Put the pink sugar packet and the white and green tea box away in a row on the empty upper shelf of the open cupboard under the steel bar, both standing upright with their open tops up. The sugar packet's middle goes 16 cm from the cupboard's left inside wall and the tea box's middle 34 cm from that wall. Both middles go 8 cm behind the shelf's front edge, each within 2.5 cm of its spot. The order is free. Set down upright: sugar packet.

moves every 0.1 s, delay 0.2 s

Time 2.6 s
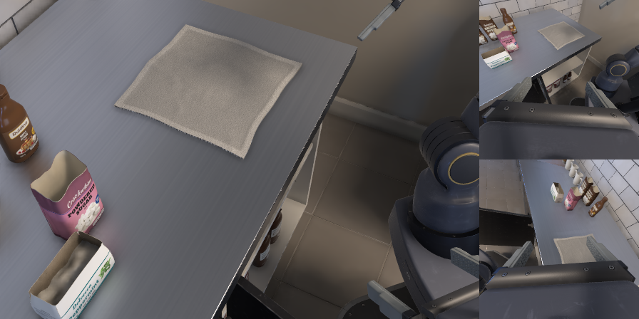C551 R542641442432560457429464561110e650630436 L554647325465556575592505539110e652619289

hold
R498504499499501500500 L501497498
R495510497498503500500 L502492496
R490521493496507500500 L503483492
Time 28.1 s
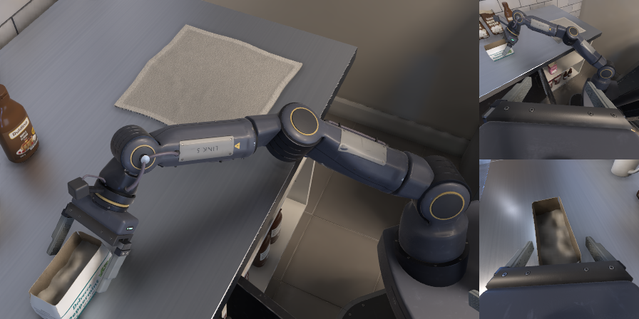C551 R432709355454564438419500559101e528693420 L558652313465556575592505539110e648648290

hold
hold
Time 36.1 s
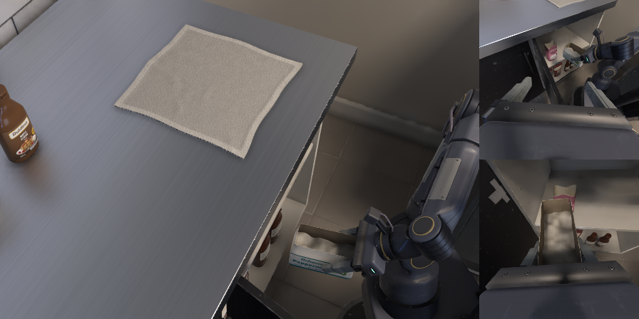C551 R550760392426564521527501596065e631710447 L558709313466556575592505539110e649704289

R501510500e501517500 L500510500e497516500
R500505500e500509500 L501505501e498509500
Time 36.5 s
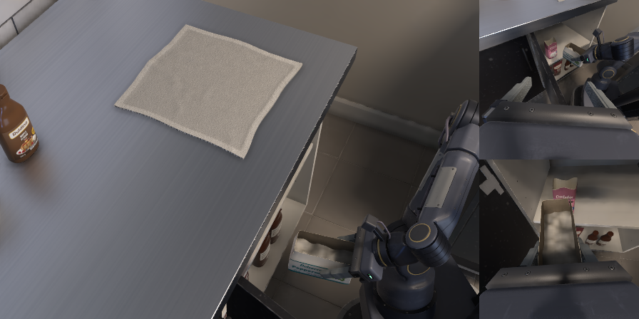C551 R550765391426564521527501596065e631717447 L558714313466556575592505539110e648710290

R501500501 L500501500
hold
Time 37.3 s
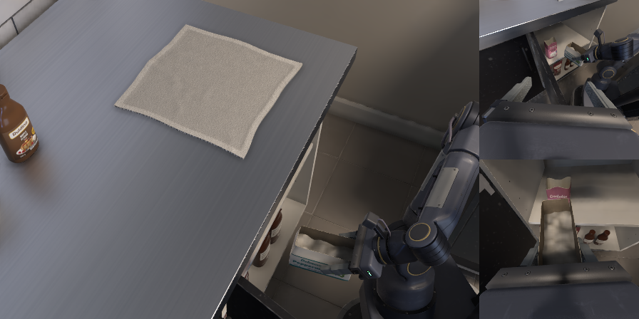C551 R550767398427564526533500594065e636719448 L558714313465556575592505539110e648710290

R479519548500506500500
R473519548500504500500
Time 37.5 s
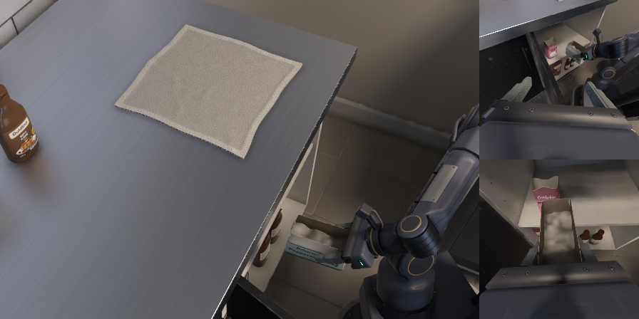C551 R548771408429564530539500592065e641722449 L558714313465556575592505539110e648710290

R470518546501503500500
R467517544501502500500
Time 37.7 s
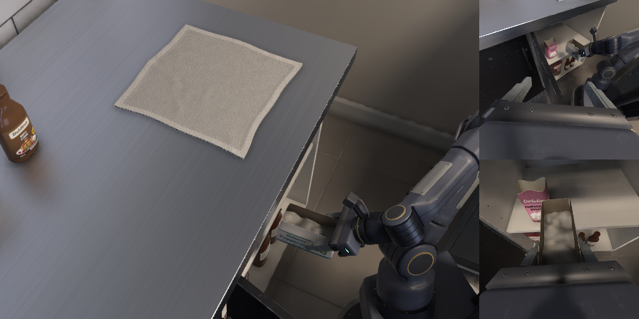C551 R542776419430564532542500591065e643723448 L558714313465556575592505539110e648710290

R465516543500502501500
R464516543
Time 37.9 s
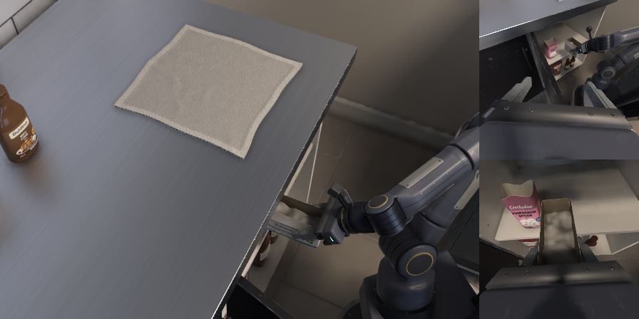C551 R535779428431564533543500590065e641721445 L558714313465556575592505539110e648710290

R465516542501501501500
R465516542501501500500
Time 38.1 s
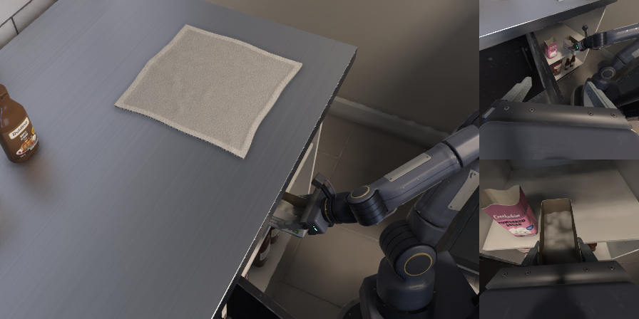C551 R528783437431564533544501590065e637717442 L558714313465556575592505539110e648710290

R465516541
R469518537500501501500
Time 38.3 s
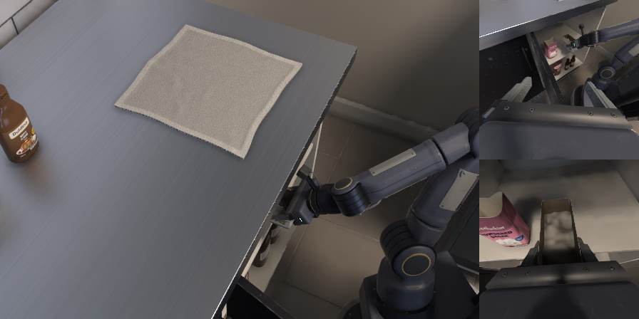C551 R520787446431564534544500590065e629713440 L558714313465556575592505539110e648710290

R476520529500501501500
R487521517
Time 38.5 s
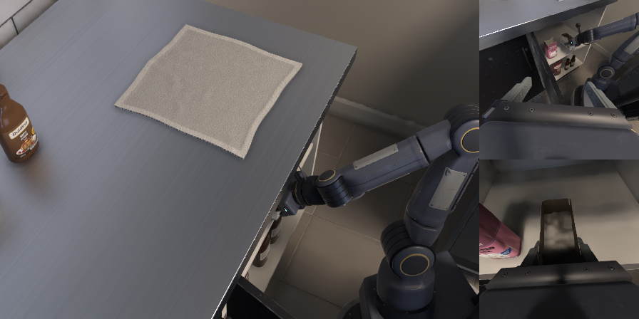C551 R514791454431564535545500589065e619711439 L558714313465556575592505539110e648710290

R495520506
R500517500
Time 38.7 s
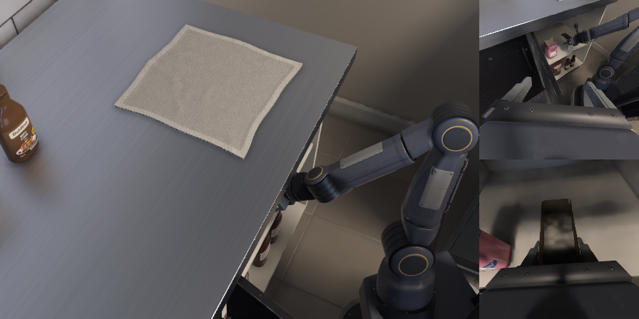C551 R511795458431564535545500589065e613710439 L558714313465556575592505539110e648710290

R501512499
R501506500
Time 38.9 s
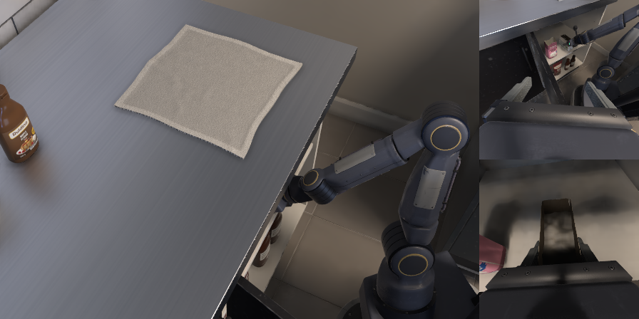C551 R510799458431564535545500589065e609710439 L558714313465556575592505539110e648710290

hold
hold
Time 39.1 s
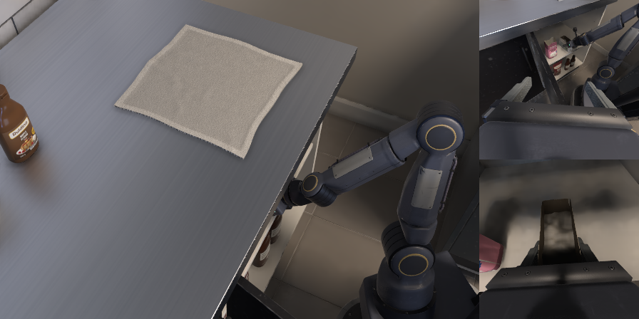C551 R510800458431563535545500589065e608710440 L558714313465556575592505539110e648710290

R501502500500500499529
hold
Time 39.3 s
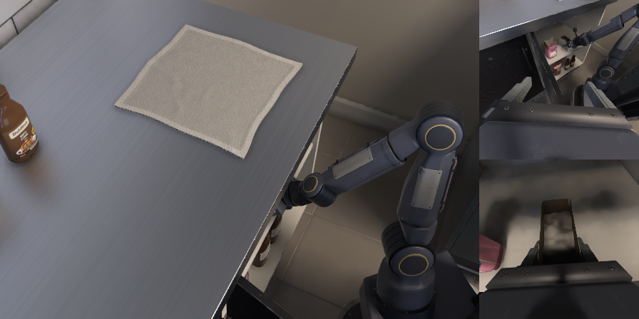C551 R510800458431563535545500589065e608710440 L558714313465556575592505539110e648710290

hold
hold
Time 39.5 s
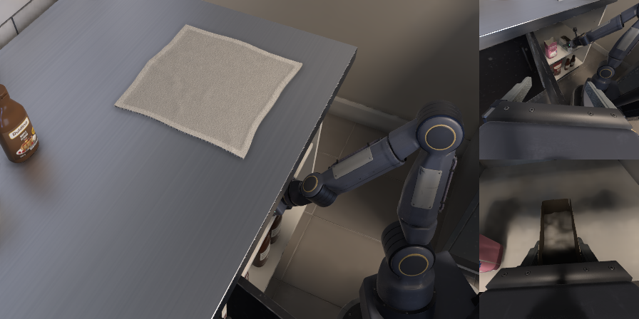C551 R510801458431563535545500589069e608710440 L558714313465556575592505539110e648710290

hold
hold
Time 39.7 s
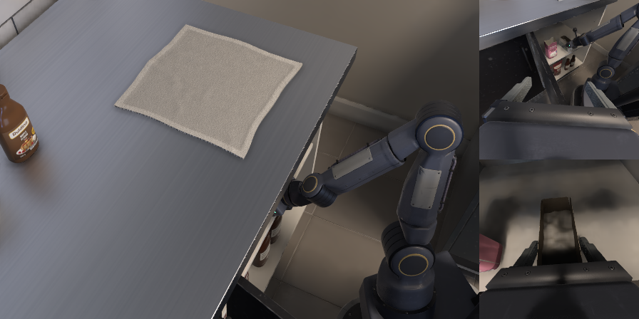C551 R511801458431564535545500589094e607710440 L558714313465556575592505539110e648710290

R501499499
R505497497
R512494494
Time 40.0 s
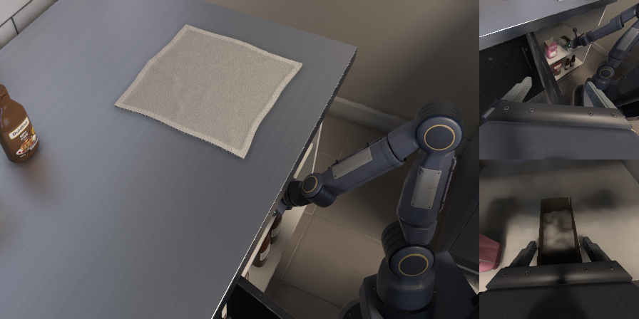C551 R511801458431564535545500589094e608710440 L558714313465556575592505539110e648710290

R523490489
R532485484
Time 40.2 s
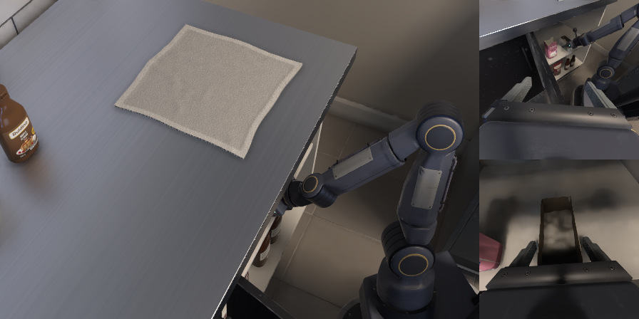C551 R512800457431564535545500589094e611710439 L558714313466556575592505539110e648710290

R538482481
R540482480
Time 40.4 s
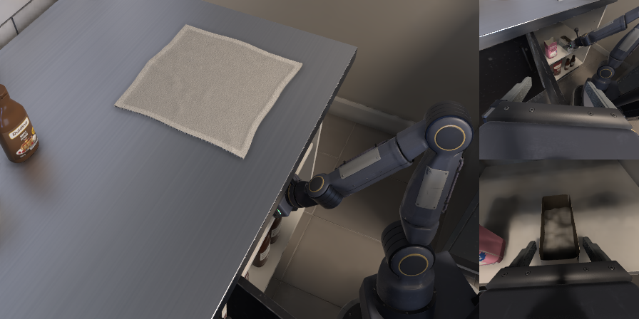C551 R517798454431564535545500589094e620711439 L558714313466556575592504539110e648710290

R536485482
R529488485
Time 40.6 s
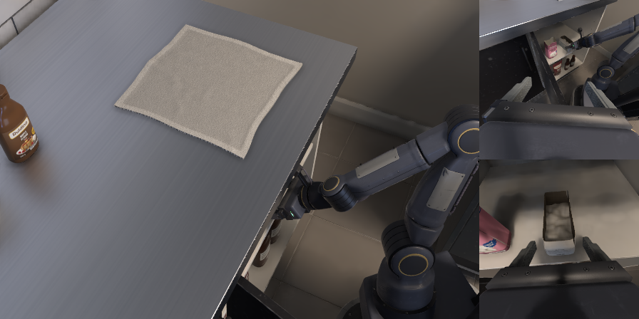C551 R525794450431563535545500589094e633714437 L558714313466556575592504539110e648710290

R520492490
R512495494
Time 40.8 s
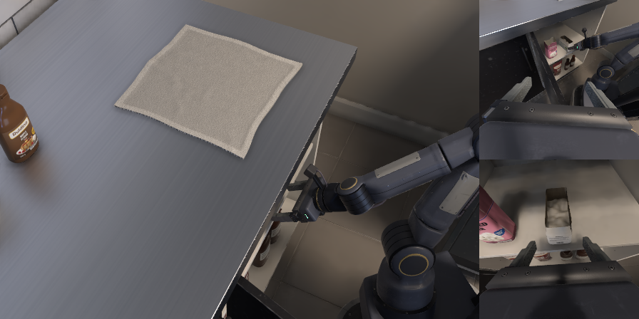C551 R533791447431563535545500589094e643718437 L558714313466556575592505539110e648710290

hold
hold
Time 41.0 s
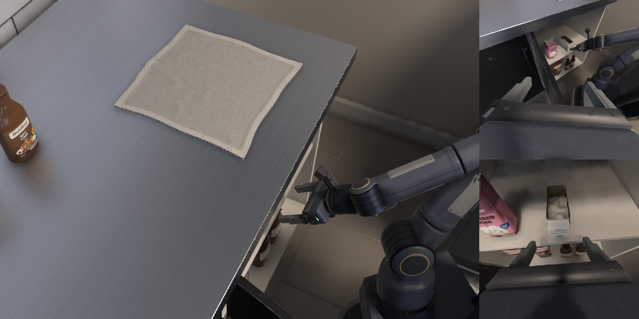C551 R536790445431564535545500589094e647721437 L558714313466556575592505539110e648710290

R500500500
hold
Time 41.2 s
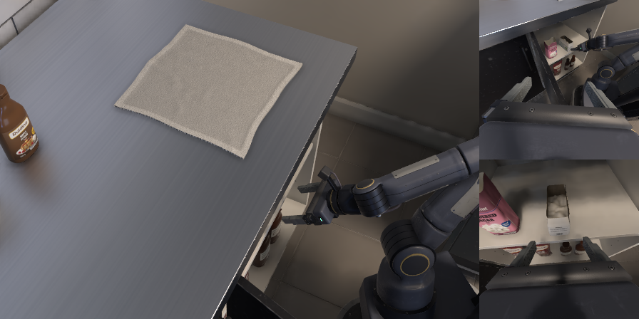C551 R537789444431564535545500589094e648721437 L558714313465556575592505539110e648710290

hold
hold
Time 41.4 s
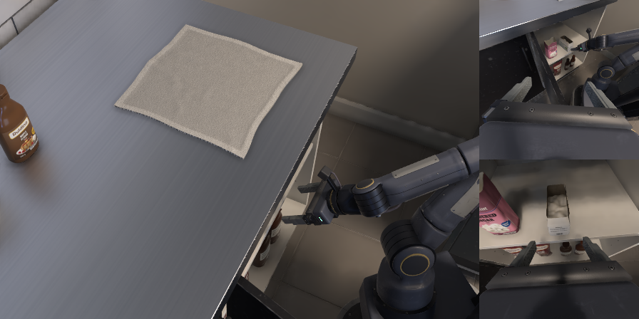C551 R537789444431564535545500589094e648721437 L558714313465556575592505539110e648710290

hold
hold
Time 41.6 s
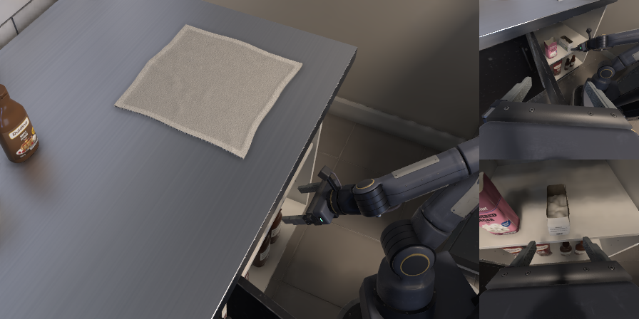C551 R537789444431564535545500589094e648721438 L558714313465556575592505539110e648710290

hold
hold
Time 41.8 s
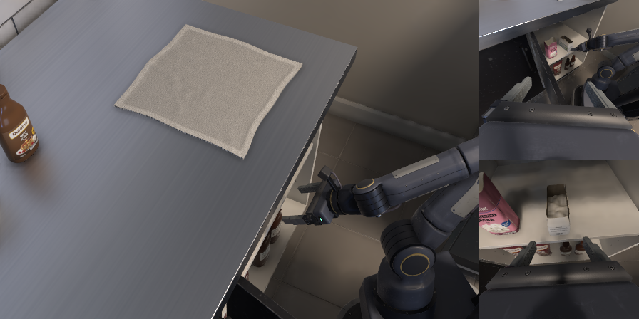C551 R537789444431564535545500589094e648721438 L558714313465556575592505539110e648710290

hold
hold
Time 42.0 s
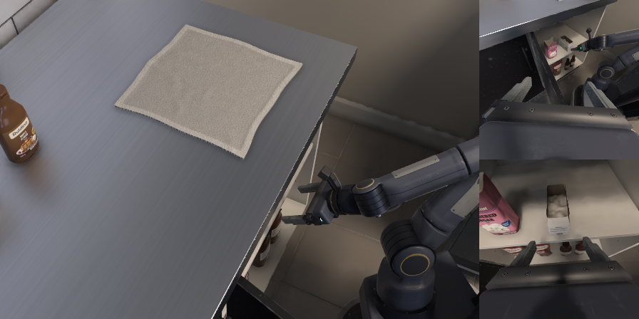C551 R537789444431564535545500589094e648721438 L558714313465556575592505539110e648710290

done
